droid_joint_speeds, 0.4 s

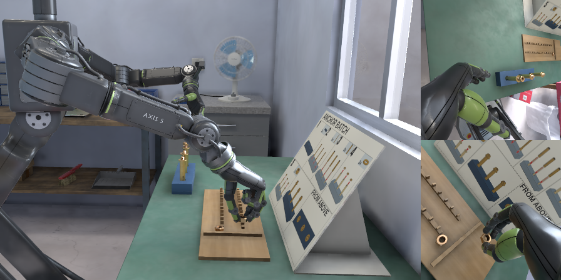R joints 46 82 -68 87 86 -31 -2, 468 -503 73, 1 -1 -100, 99 11 1, 12, tips 14 33 124, 25 61 126, 6 59 124, -10 41 56, -22 41 51. L joints 55 47 -50 77 110 -86 38, 467 182 189, -65 -67 -36, -68 31 66, 96, tips 15 12 123, 21 -106 124, 4 -106 125, -13 -107 122, -28 -104 102. Torso joints 440. Base. Camera 186 -1312 441, 24 94 -23, 97 -24 2

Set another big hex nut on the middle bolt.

[0.00, 0.27, 0.06, 0.52, -0.10, 0.24, -0.20, 1.00, 0.000, 0.000, 0.000, 0.000, 0.000, 0.000, 0.000, 0.000, 0.000, 0.001, 0.004, -0.002, 0.000, 0.000, 0.000, 0.00, 0.00, 0.00, 0.00, 0.00, 0.00, 0.00, 0.00, 0.000, 0.000, 0.000, 0.000, 0.000, 0.000, 0.000, 0.000, 0.000, 0.000, 0.000, 0.000, 0.000, 0.000, 0.000, 0.000, 0.000, 0.000, 0.000]
